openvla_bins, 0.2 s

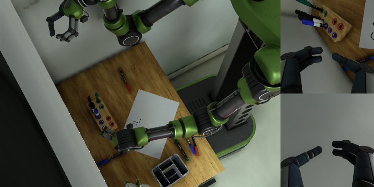R -290 -189 1461, -48 87 -5, 78 40 -49, 22, tips 0 -20 130, 12 19 130, -12 19 130. L -145 186 1898, -60 -15 79, 61 55 57, 21, tips 0 20 129, 12 -19 131, -12 -19 130. Base. Camera 1962, -1 -36 -93

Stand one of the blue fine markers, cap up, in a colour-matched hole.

128 128 128 128 128 128 46 128 128 128 128 128 128 128 128 128 132 143 121 79 143 147 43 128 128 128 128 128 128 128 128 128 128 128 128
